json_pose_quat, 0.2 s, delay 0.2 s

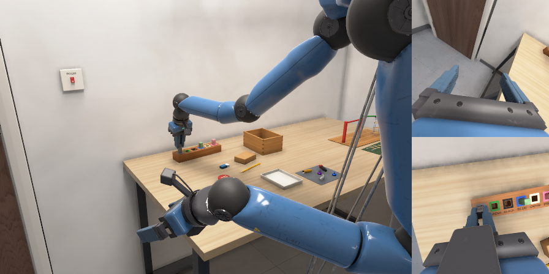R 644 -547 81, 20 -30 -93, -69 -72 9, 14. L 465 131 143, 76 -36 -54, -36 -93 12, 94. Base. Camera 224 672 530, 22 -92 -31, -97 -23 -2
{"right": {"position": [0.644, -0.547, 0.081], "rotation": [0.106, 0.916, -0.358, 0.149], "gripper": 0.014}, "left": {"position": [0.465, 0.131, 0.143], "rotation": [0.139, 0.868, -0.134, 0.458], "gripper": 0.094}, "base": [0.000, 0.000, 0.000]}

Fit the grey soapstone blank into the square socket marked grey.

{"right": {"position": [0.644, -0.548, 0.077], "rotation": [0.095, 0.917, -0.360, 0.143], "gripper": 0.008}}
